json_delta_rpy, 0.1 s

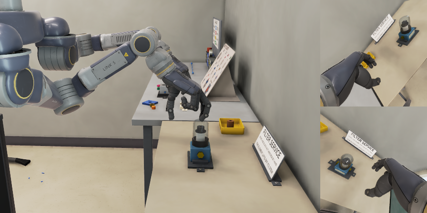R 491 4 193, 0 1 -100, 99 -11 0, 70, tips 15 4 125, 24 89 126, 7 89 125, -10 41 66, -21 39 59. L 489 391 172, 0 0 -100, -91 42 0, 40, tips 15 -19 124, 24 -75 125, 6 -74 125, -10 -41 65, -22 -39 59. Base. Camera 401 -906 491, 2 96 -28, 100 -2 -1

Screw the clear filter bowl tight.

{"right": {"position": {"x": -0.5, "y": -1.7, "z": 0.0}, "grip": 0.72}}
